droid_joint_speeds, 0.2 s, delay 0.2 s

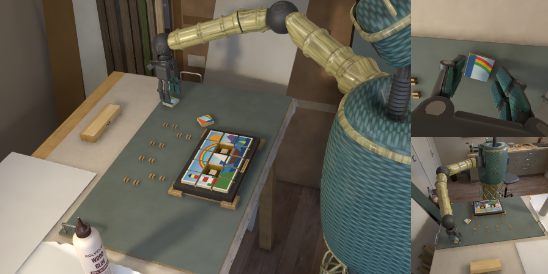R joints 104 43 56 63 -69 -73 25, 924 -475 983, 0 1 -100, -20 -98 0, 60. Torso joints 716. Base. Camera 85 961 2073, 34 -70 -63, -92 -38 -8

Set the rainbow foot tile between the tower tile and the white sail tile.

[-0.01, 0.00, 0.00, 0.00, 0.00, 0.01, 0.00, 0.47, 0.000, 0.000, 0.000, 0.00]
